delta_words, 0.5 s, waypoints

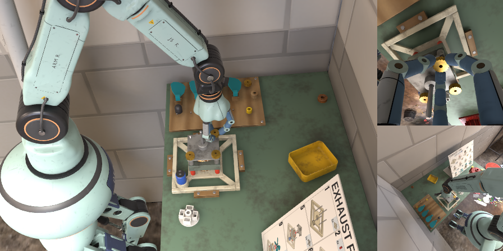R -25 937 753, 1 100 0, 57 -1 -82, 18, tips 0 -16 146, 16 8 146, -15 9 146. Base. Camera 1035, -8 77 64, 99 10 0

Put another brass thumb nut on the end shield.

R right 1 down 1 near 1 ccw 2 open 5t500496500i503502500m497502500 B500500500
